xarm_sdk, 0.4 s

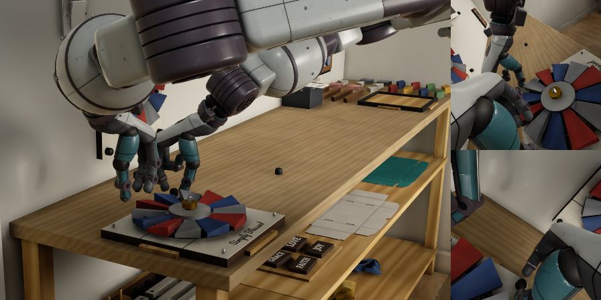R 672 223 43, 3 2 -100, 97 24 3, 12, tips 21 35 153, 24 80 155, 9 55 89. L 602 394 94, 0 0 -100, -30 95 0, 38, tips 21 -28 153, 34 -87 155, 9 -87 155. Base. Camera -402 1255 531, 65 -72 -27, -74 -67 2
right.set_servo_cartesian([672.3, 223.0, 43.1, 178.2, -0.5, 104.1])
right.set_gripper_position(83)
right.move_thumb(21.3, 35.4, 153.0)
right.move_index(23.6, 80.4, 154.8)
right.move_middle(8.6, 54.6, 88.9)
left.set_servo_cartesian([602.1, 394.4, 94.4, 179.9, 0.0, -162.3])
left.set_gripper_position(275)
left.move_thumb(21.5, -28.3, 153.0)
left.move_index(33.8, -87.0, 154.6)
left.move_middle(9.2, -87.2, 154.5)
base.move(0.0, 0.0, 0.0)

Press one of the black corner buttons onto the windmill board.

right.set_servo_cartesian([672.4, 223.0, 51.1, 177.9, -0.4, 104.1])
right.set_gripper_position(84)
right.move_thumb(21.4, 35.8, 153.0)
right.move_index(23.6, 80.6, 154.8)
right.move_middle(8.7, 54.5, 92.8)
left.set_servo_cartesian([602.0, 394.4, 94.6, 179.9, 0.0, -162.3])
left.set_gripper_position(272)
left.move_thumb(21.6, -28.2, 153.0)
left.move_middle(9.2, -87.4, 154.6)
base.move(0.0, 0.1, 0.0)
